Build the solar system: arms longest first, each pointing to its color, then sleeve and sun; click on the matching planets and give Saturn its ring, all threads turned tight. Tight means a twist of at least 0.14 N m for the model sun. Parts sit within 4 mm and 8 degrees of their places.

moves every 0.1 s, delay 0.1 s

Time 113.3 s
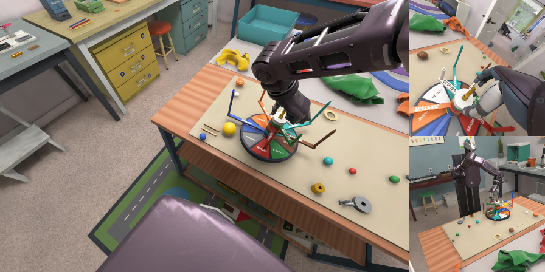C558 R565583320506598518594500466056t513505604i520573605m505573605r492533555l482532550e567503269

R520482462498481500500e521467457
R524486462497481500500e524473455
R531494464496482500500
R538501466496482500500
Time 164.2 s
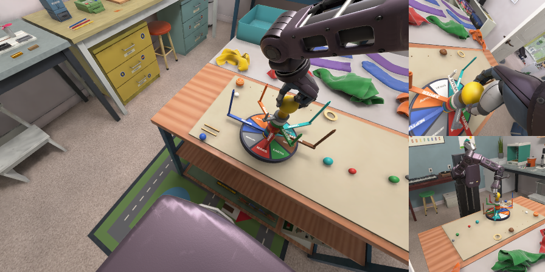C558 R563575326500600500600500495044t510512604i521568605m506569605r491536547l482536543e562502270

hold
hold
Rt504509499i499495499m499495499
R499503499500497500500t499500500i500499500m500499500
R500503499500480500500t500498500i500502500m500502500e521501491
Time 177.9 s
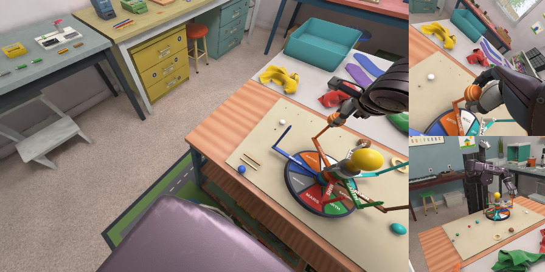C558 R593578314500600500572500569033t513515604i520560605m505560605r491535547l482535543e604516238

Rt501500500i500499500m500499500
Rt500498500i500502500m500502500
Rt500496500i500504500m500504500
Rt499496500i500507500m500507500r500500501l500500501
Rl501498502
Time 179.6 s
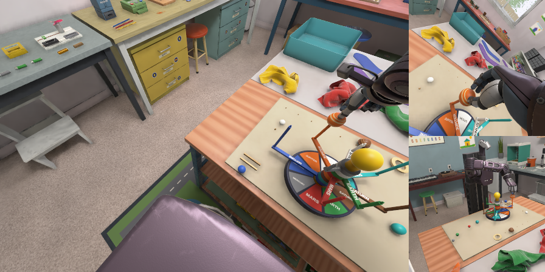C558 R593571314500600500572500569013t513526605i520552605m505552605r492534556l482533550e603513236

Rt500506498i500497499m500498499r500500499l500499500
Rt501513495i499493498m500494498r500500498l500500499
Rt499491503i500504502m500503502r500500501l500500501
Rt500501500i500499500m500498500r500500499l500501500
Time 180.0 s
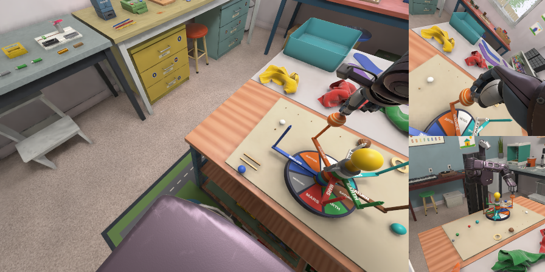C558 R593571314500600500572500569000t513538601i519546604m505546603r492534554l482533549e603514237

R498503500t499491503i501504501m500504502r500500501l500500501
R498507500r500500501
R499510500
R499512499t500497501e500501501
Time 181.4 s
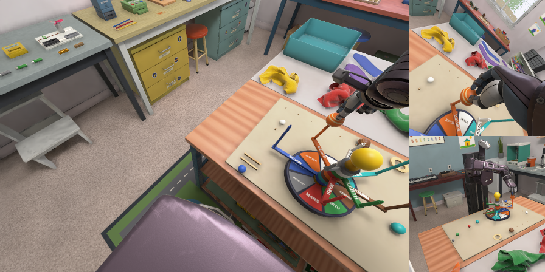C558 R593573315500600502572499569009t512529604i520551605m505549602r492534553l482533548e604514238

R497492504
R494491509
R487500519t500499500i500501500m500501500r500500501l500500501
R481513529t499491502i500506501m500505501r500500502e485502532
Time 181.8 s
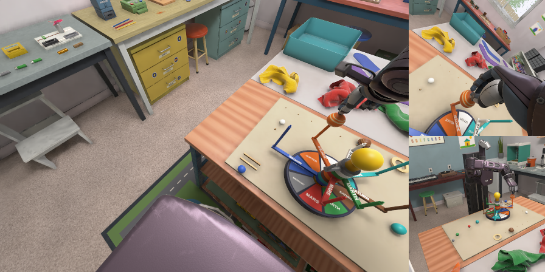C558 R591570316500600500572500569001t513535602i519548604m505550604r492534552l482533547e601513240

R481529535t499483502i501513501m500511501e484511539
R484540534t499488502i500508501m500507501r500500502l500500501e485518538
R488548530t500489500i500509500m500508500l500500501
R491551527t500494500l500500501
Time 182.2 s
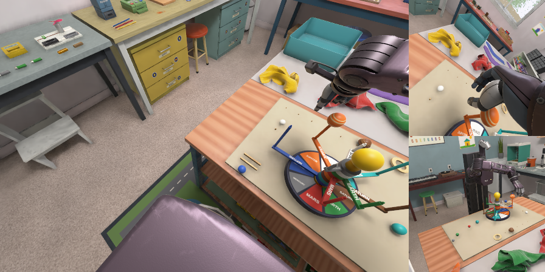C558 R585582329500600499572501569025t512521605i520558605m505558605r492534554l482533549e595520256

R491552526r500500501l500500501
R492550525
R493542520e490536520
R495532514e493529513
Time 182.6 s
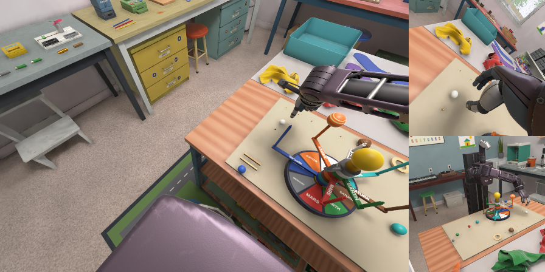C558 R582602340500600499572501569034t512516604i520563605m505562605r492534555l482533550e591535266

R497518507
hold
R499501500
hold
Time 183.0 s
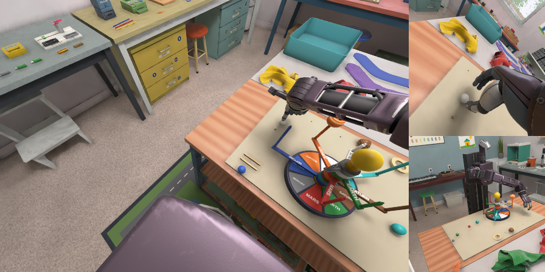C558 R581608343500600500572500569034t512516604i520563605m505563605r492534556l482533550e589539268

hold
R500508499
R500516499
R499521499500501499500
R499521500t500505500i500496500m500496500
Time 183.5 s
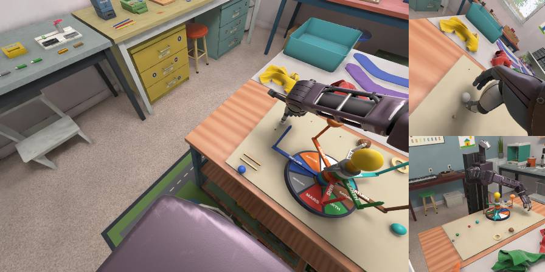C558 R581612343500600500572500569034t512516604i520563605m505563605r492534556l482533550e589543269

R499517500
R499513500t500505500i500496500m500496500
R499507500t500504500i500496500m500496500
Rt500504500i500496500m500496500
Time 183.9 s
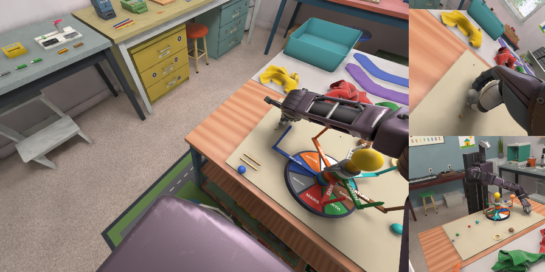C558 R581618343500600500573500569025t512521604i520558605m505558605r492534556l482533550e588546269

Rt500504500i500496500m500496500
Rt500504500i500496500m500496500
Rt500504500i500496500m500496500
Rt500501500i500501500m500501500
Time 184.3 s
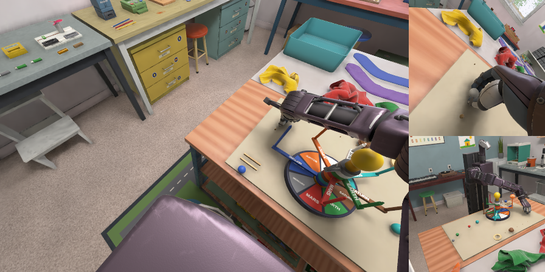C558 R581619343500600500573500569018t512524605i520554605m505554605r492534556l482533550e588546270

Rt501507498i500498499m500498499r500500499
Rt501513496i499495498m500495498r500500497l501500498
Rt502516495i499492498m500492497
R500495499
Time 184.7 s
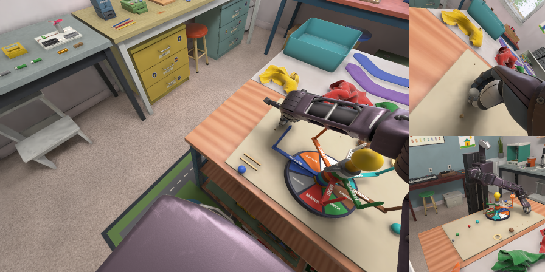C558 R581619343500600500573500569015t513526604i520554605m505554605r492534554l482533549e588546270

R501485499i499491498m500492497r500500498l501500498
R507472497500501500500r500500498
R517461492500502500500t501515495r500500498l500500498
R527457487500503500500r500500498l500500498
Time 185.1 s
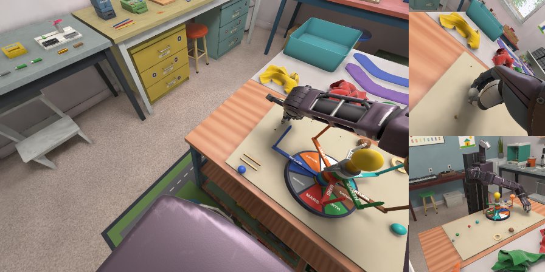C558 R583611342500600500573500568015t513526604i520554605m505553605r492533551l483533546e592540266

R533457484500504500500
R536460482500505500500r500500498l500501498
R537462479500506500500e517477471
R535465474500507500500e516478469
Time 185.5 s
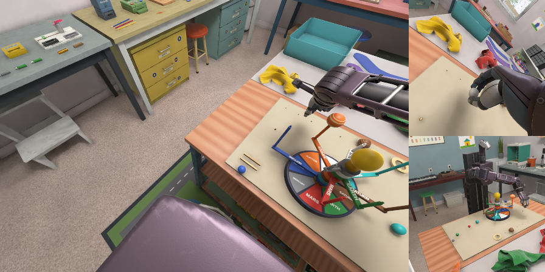C558 R597594335500600500577500564014t512526604i520554605m505553605r492533549l482534544e599531256

R532467467499508500500t502515495r500501499l500501499e515478466
R523473460499509500500e514478463
R511480453500510500500e510474462
R499485448500510500500e506470461
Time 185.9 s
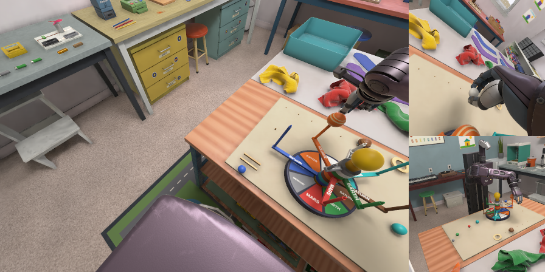C558 R609581321500600500584500554014t513526604i520554605m505553605r492534548l482535543e605522241

R491489446499510500500i498492497r499501499e502470462
R490492451499510500500e498472468
R493493462499508500500e497478474
R496495477499505500500e498487483
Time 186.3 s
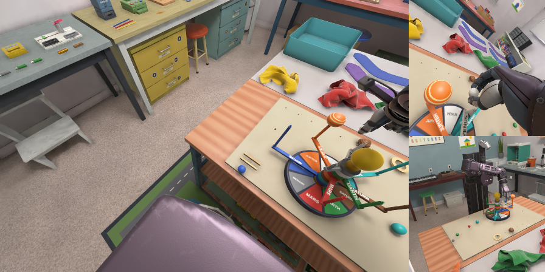C558 R607576301500600501591500543015t513526604i520554605m505553605r491535547l482535543e605512228

R498498490
hold
hold
hold
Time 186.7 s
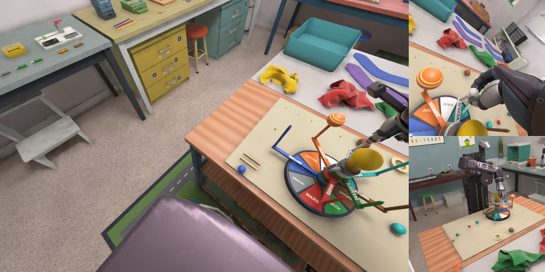C558 R606575297500600500592500540015t513526604i520554605m505553605r491535547l482535543e605511226

R499507500
R499513499
R499515499
R499511500
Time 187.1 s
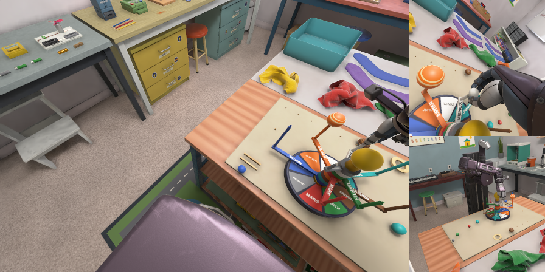C558 R606578297500600500592500540015t513526604i520554605m505553605r491535547l482535543e606513227

R499506500
R498503500
hold
hold
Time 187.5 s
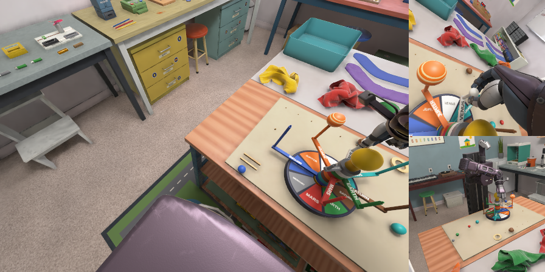C558 R606580297500600500592500540014t513526604i520554605m505553605r491535547l482535543e606513227

hold
Rt501508498i499496499m500497499
Rt500500501i500499500m500500501
Rt500498500i500502500m500502500
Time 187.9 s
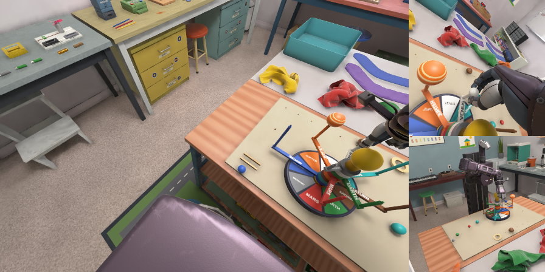C558 R606580297500600500592500540016t513526605i520554605m505553605r491535547l482535543e606513227

Rt500496500i500504500m500504500
Ri500504500
hold
R499500500t500498500i500501500m500501500r500499503l500500501
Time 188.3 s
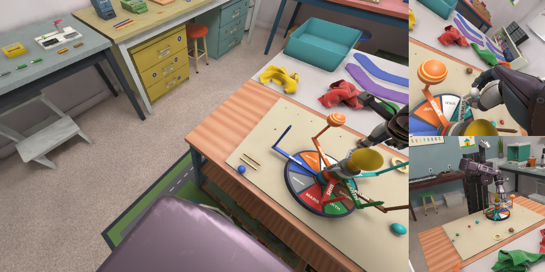C558 R606581297500600500592500540024t512522605i520559605m505557605r491535547l482535543e606513227

Rt500498500m500501500l500498505
R499497500m500501500r500501504l500499503
R499492501r500500505
R499488501t500506500i500495500m500496500r500499505l501499504
R499488501t500506500r500499504
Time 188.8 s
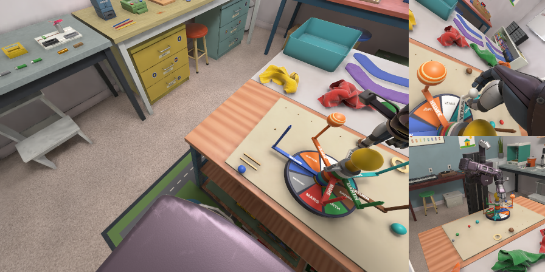C558 R606578297500600500592500540025t512520605i520559605m505558605r491534553l482534546e606512227

R499491500i500495500m500496500
R499497500t500505500i500495500m500496500
Rt500505500i500495500m500496500
Rt500505500i500495500m500495500
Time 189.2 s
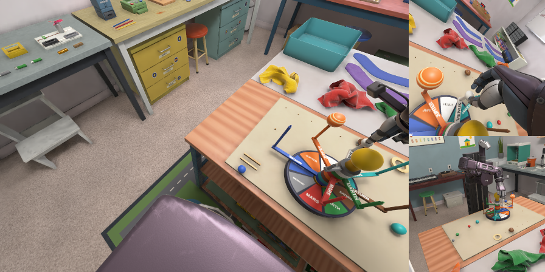C558 R607575297500600500592500540012t512527605i520552605m505552605r491534556l482532550e605511226

R499502500t500505500i500495500m500495500
Rt500505500i500495500m500495500
R499504500t500505500i500494500m500495500
R499507500t500504500i500495500m500495500
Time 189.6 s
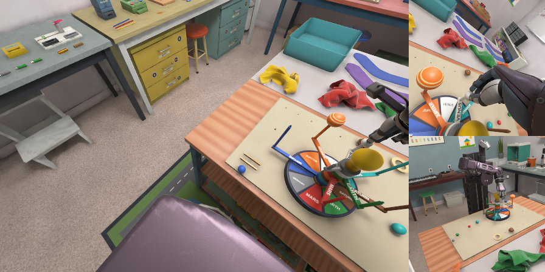C558 R607576297500600500592500540000t513533605i520546606m505546605r491534556l482532550e606512226

R498510500t501509497i499495498m500496498e499500502
R498513500t502520491i497491496m499491496r500500498l500501498
R498515500t501514494i498495497m499494497l500500498
R499518500t501509497i499498499m500495499r500500497l500500498
